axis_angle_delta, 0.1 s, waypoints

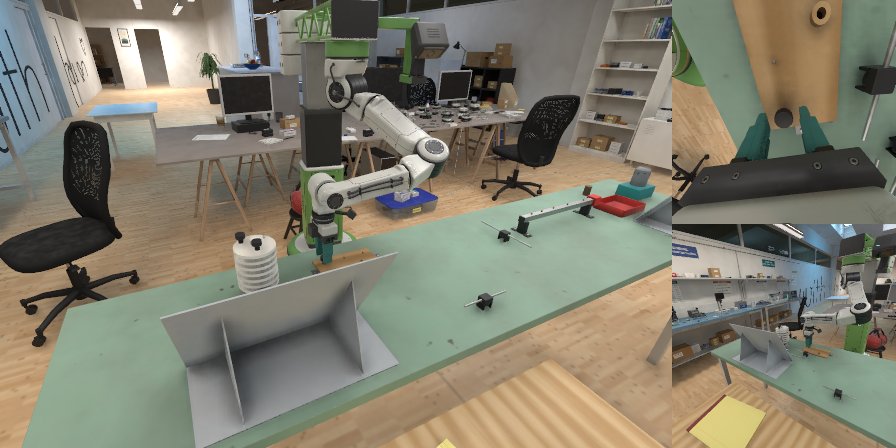R 617 -153 40, 0 0 -100, 98 19 0, 42. Base. Camera 1511 -353 616, -86 23 -45, 26 97 0

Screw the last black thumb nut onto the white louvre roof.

position: 0.1 -0.1 -0.3; rotation: -0.08 -0.96 0.28 0.1; gripper: 0.2
base: 0.0 0.0 0.0
